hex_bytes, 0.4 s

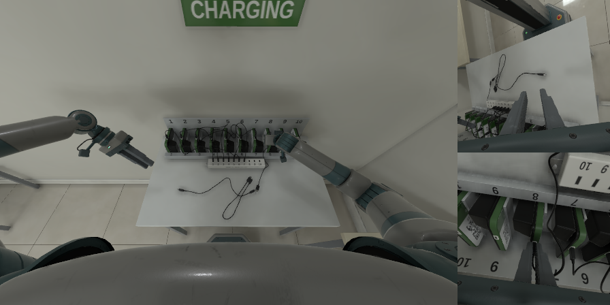R 238 678 562, 0 71 71, -100 0 1, 7. L -352 585 332, 55 82 -15, -83 55 0, 28. Base. Head 0 56. Camera 804, 0 83 56, 100 0 0

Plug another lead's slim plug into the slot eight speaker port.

7DD7FF7BD8037EC7FED867FA802801800800800C83800800800800800
